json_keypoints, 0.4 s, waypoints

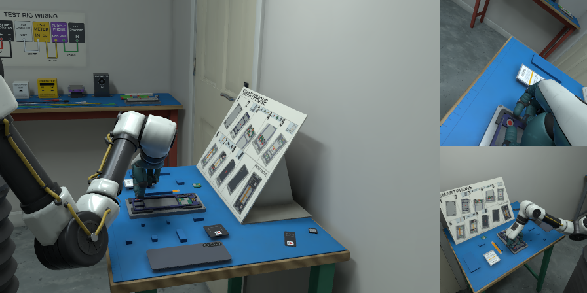R 449 -228 26, -7 9 -99, 77 64 0, 8, tips 18 30 106, 18 64 108, 6 43 74, -10 40 66, -21 40 59. Base. Camera -452 -801 480, 89 35 -28, 38 -93 4
{"arm": {"points": [457.3, -238.0, 145.4, 437.9, -236.6, 26.2, 459.6, -218.5, 26.2], "thumb": [17.8, 30.4, 106.3], "index": [17.5, 64.2, 108.2], "middle": [6.0, 43.1, 73.7], "ring": [-10.0, 40.4, 66.0], "little": [-21.2, 39.5, 59.3]}, "base": [0.0, 0.0, 0.000]}

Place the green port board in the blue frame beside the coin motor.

{"arm": {"points": [578.4, -287.8, 150.9, 559.8, -298.9, 30.9, 592.4, -270.8, 31.0], "thumb": [16.8, 20.4, 107.3], "index": [16.5, 73.2, 107.2], "middle": [5.8, 43.6, 73.5], "ring": [-10.0, 40.5, 66.0], "little": [-21.0, 39.4, 59.3]}}
